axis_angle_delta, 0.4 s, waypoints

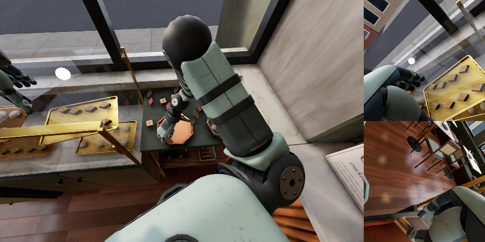R 366 -103 51, 1 0 -100, -27 96 0, 10, tips 13 23 104, 13 55 105, 5 37 58, -9 35 51. L 471 167 393, 0 0 -100, -100 0 0, 81, tips 13 10 103, 18 -89 104, 3 -89 105, -11 -90 102. Base. Head -30 58. Camera 114 -34 616, 46 -26 -85, -50 -87 0

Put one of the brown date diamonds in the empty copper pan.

right position: -0.4 0.1 -0.2; rotation: -0.05 0.01 1.00 3.1; gripper: 0.0; thumb: 0.0 0.4 -0.1; index: 0.0 -0.4 -0.1; middle: 0.0 0.0 0.0; ring: 0.0 0.0 0.0
left position: 0.0 0.0 0.0
base: 0.0 0.0 0.0
